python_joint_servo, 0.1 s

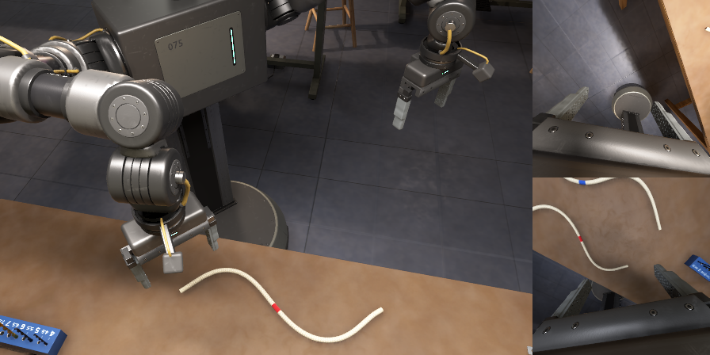R joints 127 27 -119 84 -84 34 141, 569 -278 1068, 0 0 -100, 0 -100 0, 110. L joints 132 27 -121 87 -84 37 142, 551 277 1096, 0 0 -100, 0 -100 0, 110. Torso joints 659. Camera 934 -326 1652, -56 34 -76, 55 84 -3
right.servo_j([2.224, 0.463, -2.080, 1.466, -1.460, 0.591, 2.456])
right.gripper.move(0.110)
left.servo_j([2.306, 0.463, -2.105, 1.517, -1.461, 0.651, 2.482])
left.gripper.move(0.110)
torso.move(0.659)

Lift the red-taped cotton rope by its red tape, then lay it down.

right.servo_j([2.224, 0.464, -2.080, 1.467, -1.460, 0.591, 2.456])
